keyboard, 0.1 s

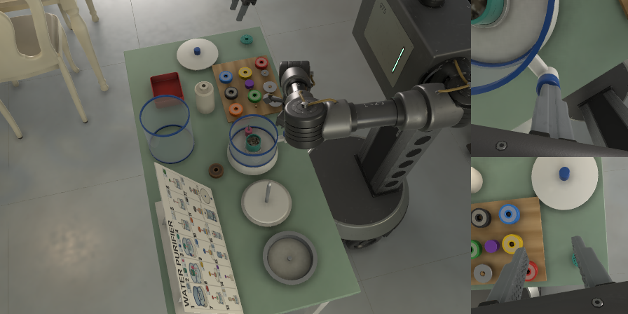R 4 1134 1238, -31 94 -13, -36 0 93, 51. L 180 1255 811, 1 100 0, 58 0 81, 0. Camera 2077, 0 87 49, 100 0 0

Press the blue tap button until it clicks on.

R> d4 f17 w8 i1 q1 l2 x19 L> d1 r9 s2 q1 j1 z40
